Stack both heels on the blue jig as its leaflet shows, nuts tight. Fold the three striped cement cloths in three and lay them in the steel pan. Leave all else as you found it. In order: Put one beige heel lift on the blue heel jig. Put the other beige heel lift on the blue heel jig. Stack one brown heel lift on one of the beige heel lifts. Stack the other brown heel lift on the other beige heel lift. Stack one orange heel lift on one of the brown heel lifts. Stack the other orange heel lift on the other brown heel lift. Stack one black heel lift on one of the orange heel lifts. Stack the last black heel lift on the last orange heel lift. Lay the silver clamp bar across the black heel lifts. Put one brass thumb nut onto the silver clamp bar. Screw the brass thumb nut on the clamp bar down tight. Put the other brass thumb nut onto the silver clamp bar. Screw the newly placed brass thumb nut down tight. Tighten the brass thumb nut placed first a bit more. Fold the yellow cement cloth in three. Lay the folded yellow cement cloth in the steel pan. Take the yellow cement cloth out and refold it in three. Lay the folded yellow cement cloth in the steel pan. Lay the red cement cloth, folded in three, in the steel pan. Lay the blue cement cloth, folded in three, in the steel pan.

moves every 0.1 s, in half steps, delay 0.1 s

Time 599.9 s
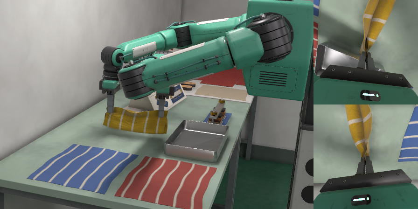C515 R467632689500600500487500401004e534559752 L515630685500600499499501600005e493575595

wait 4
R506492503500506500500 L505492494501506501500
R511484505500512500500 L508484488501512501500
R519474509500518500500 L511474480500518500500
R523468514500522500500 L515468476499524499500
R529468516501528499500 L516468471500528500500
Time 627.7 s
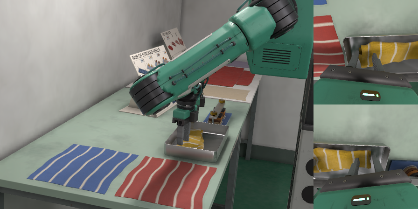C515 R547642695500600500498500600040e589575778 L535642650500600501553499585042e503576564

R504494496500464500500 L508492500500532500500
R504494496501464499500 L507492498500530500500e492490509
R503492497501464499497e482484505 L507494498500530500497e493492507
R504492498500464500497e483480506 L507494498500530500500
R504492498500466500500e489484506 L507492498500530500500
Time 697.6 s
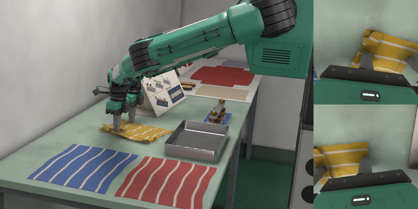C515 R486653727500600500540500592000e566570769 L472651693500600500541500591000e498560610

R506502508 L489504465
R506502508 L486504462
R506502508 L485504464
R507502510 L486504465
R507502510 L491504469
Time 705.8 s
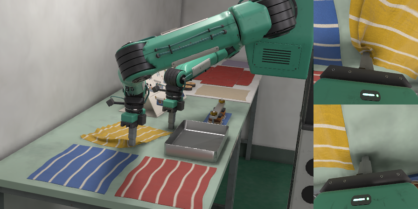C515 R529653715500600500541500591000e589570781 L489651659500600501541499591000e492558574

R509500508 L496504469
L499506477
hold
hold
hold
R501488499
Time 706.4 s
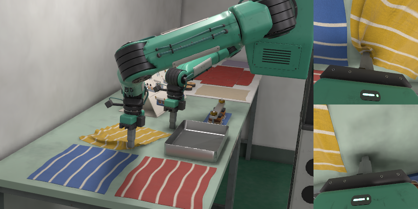C515 R530653717500600500541500591000e591569782 L488651654500600501541499591000e492557570

R501476496
R494474478
R486478454
R478486430
R475492419e441528458
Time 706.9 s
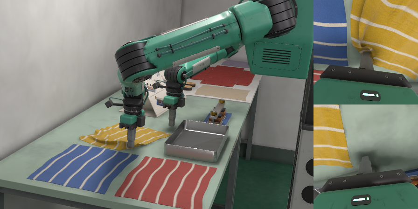C515 R527648708500600500540500591000e585572778 L488651654500600501541499591000e492557570

R477496417
R480500426
R486510454
R495520482
R501520496 L501504496
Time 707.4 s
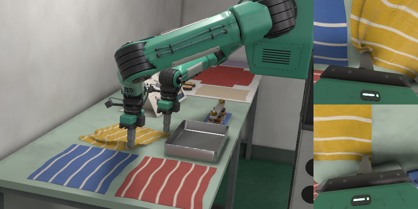C515 R522649694500600501541499591000e575577770 L488651654500600501541499591000e492557570

R501516499
R501512499
R501510499
hold
hold
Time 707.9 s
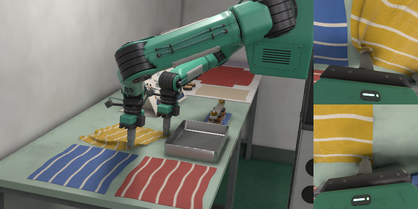C515 R523652694500600501541500591000e576579768 L488651654500600501541499591000e492557570

hold
R504506507
R507506515
R511506524
R514506529
R514506532
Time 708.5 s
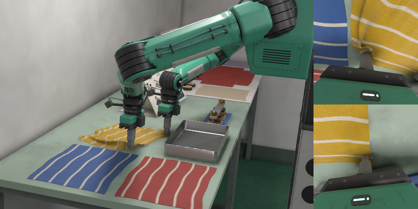C515 R524652697499600500540500591000e578577771 L488651654500600501541499591000e492557570

R514506532
R517506535
R517506535501500499500
R515506534
R514504532
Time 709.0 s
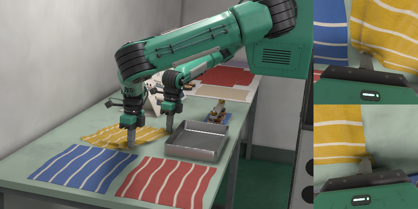C515 R526652704499600500540500591000e583575775 L488652654500600501541499591000e492557570

R514504532
R515504531
R514504529
R512504525
R510504518
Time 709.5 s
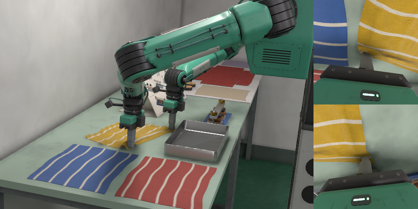C515 R529652712500600500540500592000e589571780 L488652654500600501541500591000e492557570

hold
R504504504
hold
hold
R503494503 L501496496
R503482503501500499510 L501486499500498500510
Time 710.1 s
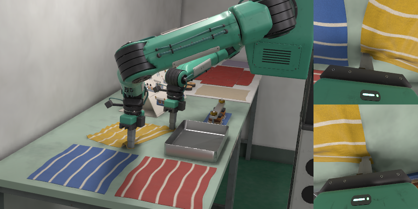C515 R530652713500600500540500591000e589571781 L488651654500600500541500591000e492557569

R489464503500500500508e487482507 L503472503500500500507
R476450505500500500510 L506460508500500500518
R459444508 L509452517
R445446509500500500506 L513448527500500500523
R431458503 L519452538
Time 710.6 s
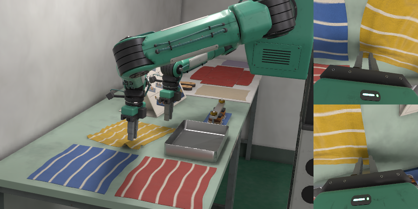C515 R521640716500600500540500591024e584566782 L490641658500600500540500591028e490553571

R422472495500500500504 L523460549500500500510
R415480491 L527466556
R412484488500500500504 L527468559500500500505
R413486487 L525474549
R411484487500500503504 L519480538
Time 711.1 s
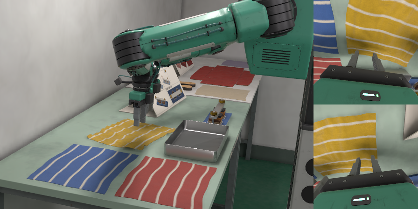C515 R498636714501600500540500591032e569566774 L496632672500600500540500591043e489550583

R413484487 L510490518
R413484487500500500505
R411484487
R415484485
R429486488500500503500
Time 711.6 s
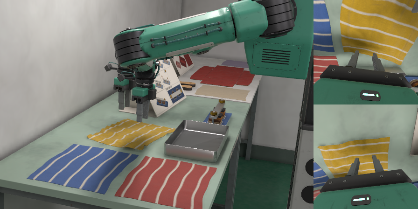C515 R476632711501600500540500592041e555565764 L497631675500600500540500591043e489550586

R446488493
R473494496
R491496497501500501503
hold
hold
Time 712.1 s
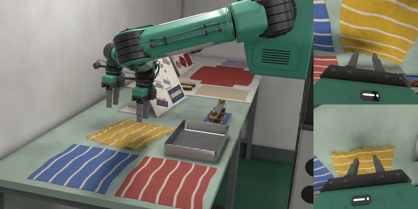C515 R466631710500600500540500592044e547564756 L497631675500600500541500591043e489550586

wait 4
R503498500
hold
hold
hold
R497514477500494500500 L507512496500494500500
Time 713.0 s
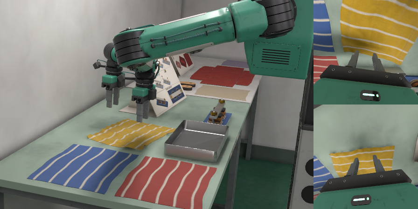C515 R466631710500600500540500592044e547564757 L497631674500600500541500591043e489550586

R492530454500488500500 L514526494500488500500
R488544434500484500500 L520538491500484500500
R485548425500482500500 L522544491500480500500
R490552432500484500500 L521548492500482500500
R493550449501486501500 L515548495501488499500
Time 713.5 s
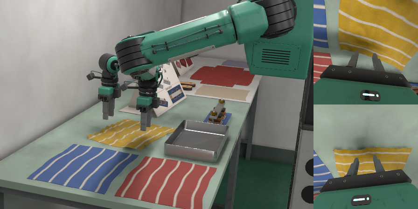C515 R463642694501600500527500596044e541568743 L502642673500600500527500596043e491557586

R496548475 L508546497500494500500
R498540493 L504540498
R503528500499500501500 L503528500
R503516500 L500516500501500501500
R503508500 L501508499
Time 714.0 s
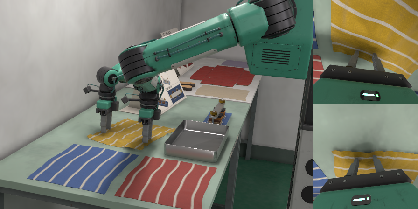C515 R462652691500600500524500597044e540572738 L503651673500600500524500597043e494562587

R501506499500500500497 L503506497
R501504499500500500496
hold
R501502499500500500503
hold
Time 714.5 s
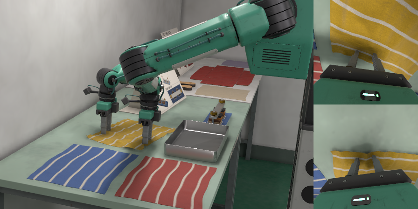C515 R462653691500600501524499597040e540572737 L503652673500600500524500597043e494562587

hold
hold
R503502500
hold
hold
R503502500500500500493 L501502499500500500493
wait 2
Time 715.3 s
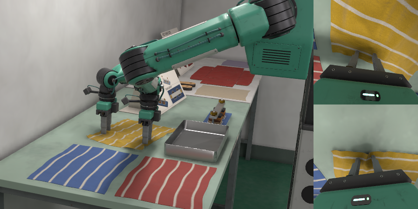C515 R462653691500600501524499597036e540572737 L503652673500600500524500597036e494562587

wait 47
R503502500500500500493 L501502499501500499493
hold
R503502497500500500497
L503502500
R503502497499500499495 L503502500500500500493
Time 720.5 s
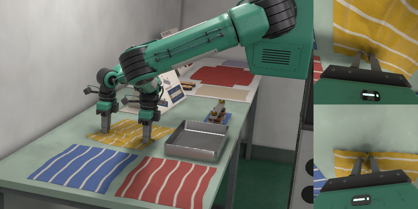C515 R462653691500600501524499597026e540572737 L503652673500600500524500597029e494562586

R503502500
R503502500 L501502499500500500497
hold
hold
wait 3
L503502500500500500503
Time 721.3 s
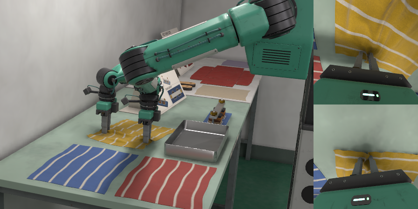C515 R462653691500600500524500597022e540572737 L503652673500600500524500597019e494562587

hold
hold
L501502499500500500497
hold
hold
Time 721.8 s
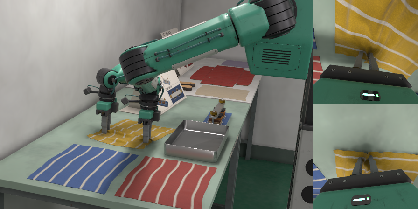C515 R462653691500600500524500597022e540572737 L503652673500600500524500597020e494562587

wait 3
L503502500501500501503
hold
hold
L501502499500500500497
hold
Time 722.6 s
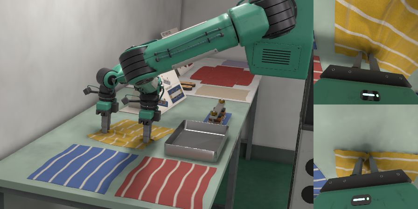C515 R462653691500600500524500597022e540572737 L503652673500600500524500597020e494562587

hold
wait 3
L501502499501500499503
hold
L501502499500500500500
L501502499500500500497
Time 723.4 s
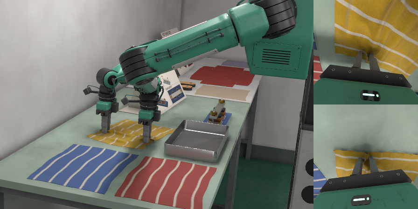C515 R462653691500600500524500597022e540572737 L503652673500600501524499597023e494562587

hold
L501502499500500500490
hold
L503502500500500500509
hold
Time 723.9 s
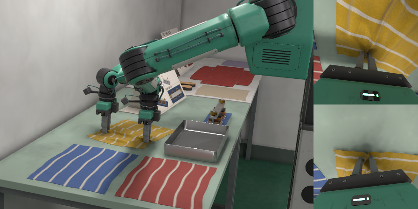C515 R462653691500600500524500597022e540572737 L503652673500600500524500597018e494562587

hold
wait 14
R503502500500500500493 L503502497500500500493
hold
L501502499
R503502497500500500497
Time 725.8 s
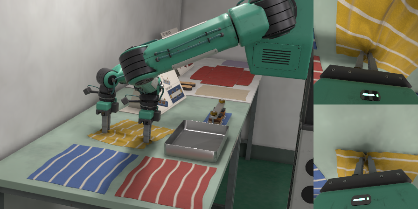C515 R462653691500600500524500597015e540572737 L503652673500600500524500597014e494562587

hold
hold
R503502500500500500497 L501502499500500500495
R503502500500500500497
R503502500500500500497 L503502500500500500497
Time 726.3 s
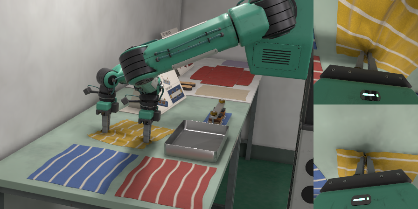C515 R462653691500600501524499597009e540572737 L503652673500600500524500597009e494562587

hold
hold
hold
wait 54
R501488499 L504488498
R500472500 L504474498
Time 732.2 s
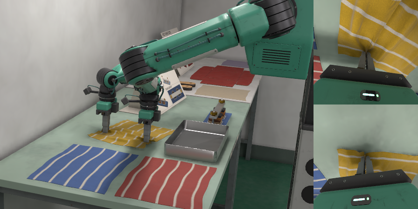C515 R462653691500600501524499597003e540572737 L503651673500600500524500597003e494562587

R499458501 L504460498500500500495
R502450504500500500495 L506450500
R503440508 L507440507
R506432514 L509434511
R507436515 L510438512
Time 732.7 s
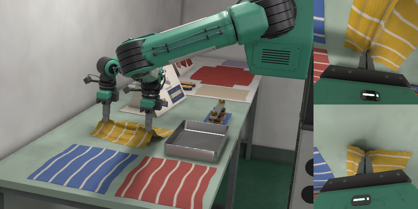C515 R462639693500600501524499597002e540567744 L504637674500600500524500597003e491555586

R506446511 L509448511
R504470507 L507470507
L504488501
R501498499
hold
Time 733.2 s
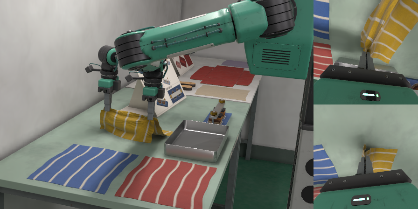C515 R463632695500600501524499597002e540564747 L505630676500600500524500597003e490552587

hold
hold
R501490499e497490497 L501492499e501496499
R501480499e497478497 L501480499e501484499
R501466499e498468496 L501466499e501470499
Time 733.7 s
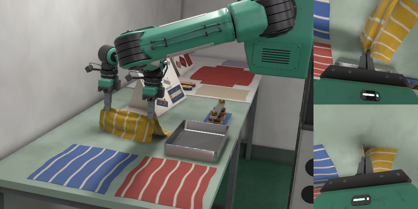C515 R463630695500600501524499597002e540563747 L505629676500600500524500597003e490552587

R503456500e498460496 L503456497e500460497
R503446500e497454497 L503446497e499454499
R503450500e497456497 L501450499e499456499
R501456499e498460496 L503456500e500460500
R501458499e497460494 L503460500e500462500
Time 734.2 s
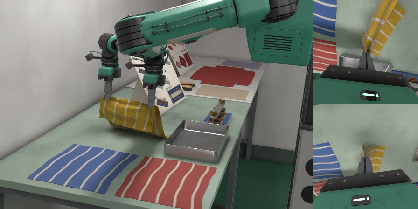C515 R463618695500600501524499597002e540552748 L505617675500600500524500597003e489541587

R501456499e497460494 L501458499e500460500
R503460500e498460496 L501460499e500460500
R503460500e498460496 L501460499e500460500
R501458499e497460494 L504460498e500462500
R501458499e497462494 L501458499e501462499
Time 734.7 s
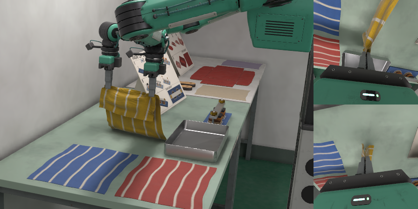C515 R463607695500600501524499597002e540539748 L505605676500600500524500597003e489528587

R501458499e497460494 L501458499e501462499
R501458499e498460496 L501458499e500460500
R501458499e497460494 L504460498e500460500
R503462500e497462494 L504462498e500462500
R503470500e498466493 L503470500e503468500
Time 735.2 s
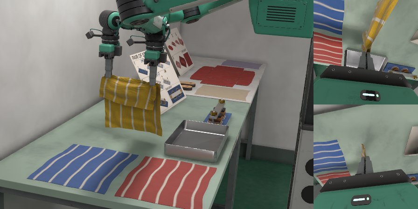C515 R463596695500600501524499597002e540529747 L505595675500600500524500597003e489517587

R501482499e498478493 L501482499e503480500
Le501492499
R501498499
hold
hold
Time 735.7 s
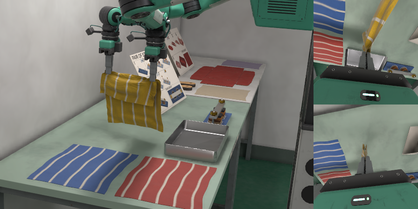C515 R463594695500600501524499597002e540526747 L505593675500600500524500597003e490515587

hold
hold
hold
hold
hold
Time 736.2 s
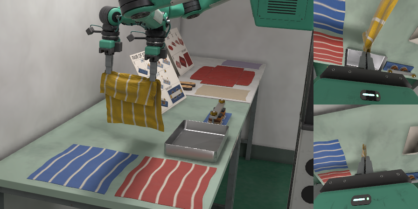C515 R463594695500600501524499597002e540526747 L505593675500600500524500597003e490515587

hold
hold
hold
hold
hold
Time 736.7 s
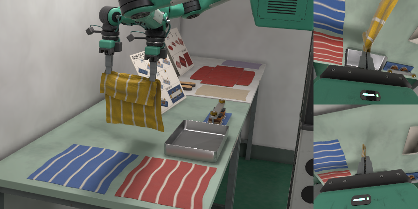C515 R463594695500600501524499597002e540526747 L505593675500600500524500597003e490515587

R508494500500504500500 L504494496501504499500
R516490504500508500500 L508490491501510499500
R526482508500516500500 L514484485500516500500
R536478512500522500500 L518478481499522501500
R544476512500526500500 L521478478500526500500
